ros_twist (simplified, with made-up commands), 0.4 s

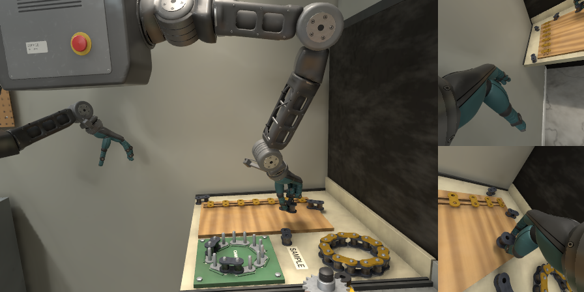R 223 -516 80, 3 -3 -100, 75 -66 5, 1, tips 15 35 123, 17 58 125, 7 44 65, -10 41 57. L 352 121 209, -1 -1 -100, -71 71 0, 96, tips 15 12 123, 21 -106 124, 4 -106 125, -13 -107 122. Base. Camera -713 -439 456, 97 14 -18, 14 -99 -5

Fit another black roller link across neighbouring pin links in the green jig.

right_twist: {linear: {x: -0.175, y: 0.076, z: 0.004}, angular: {x: 0.00, y: 0.02, z: 1.10}}
right_gripper: {position: 0.000}
right_thumb: {thumb_x: 0.000, thumb_y: 0.000, thumb_z: 0.000}
right_index: {index_x: 0.000, index_y: 0.000, index_z: 0.000}
right_middle: {middle_x: 0.000, middle_y: 0.003, middle_z: -0.002}
right_ring: {ring_x: 0.000, ring_y: 0.000, ring_z: 0.000}
left_twist: {linear: {x: 0.000, y: 0.000, z: 0.000}, angular: {x: 0.00, y: 0.00, z: 0.00}}
left_gripper: {position: 0.096}
left_thumb: {thumb_x: 0.000, thumb_y: 0.000, thumb_z: 0.000}
left_index: {index_x: 0.000, index_y: 0.000, index_z: 0.000}
left_middle: {middle_x: 0.000, middle_y: 0.000, middle_z: 0.000}
left_ring: {ring_x: 0.000, ring_y: 0.000, ring_z: 0.000}
cmd_vel: {linear: {x: 0.000, y: 0.000}, angular: {z: 0.000}}
